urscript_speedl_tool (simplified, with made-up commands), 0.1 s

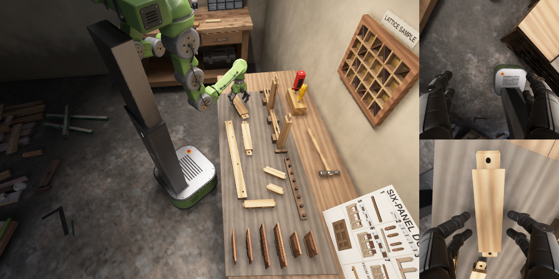R 117 924 1037, 0 100 0, 95 0 32, 66, tips 18 -41 147, 18 41 147, -18 41 146, -18 -41 147. L -210 758 1413, 0 100 0, 64 0 -77, 126, tips 18 74 147, 18 -74 147, -18 -74 147, -18 74 147. Base. Camera 989, -6 78 62, 100 8 0

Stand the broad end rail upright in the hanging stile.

right: speedl(in_tool([0.005, -0.003, 0.110, 0.03, -0.03, 0.09]), a=5)
right: rq_move(121)
right: set_thumb([0.000, 0.000, 0.000])
right: set_index([0.000, 0.000, 0.000])
right: set_middle([0.000, 0.000, 0.000])
right: set_ring([0.000, 0.000, 0.000])
left: speedl(in_tool([0.000, 0.000, 0.000, 0.00, 0.00, 0.00]), a=5)
left: rq_move(0)
left: set_thumb([0.000, 0.000, 0.000])
left: set_index([0.000, 0.000, 0.000])
left: set_middle([0.000, 0.000, 0.000])
left: set_ring([0.000, 0.000, 0.000])
set_base([0.000, 0.000, 0.00])
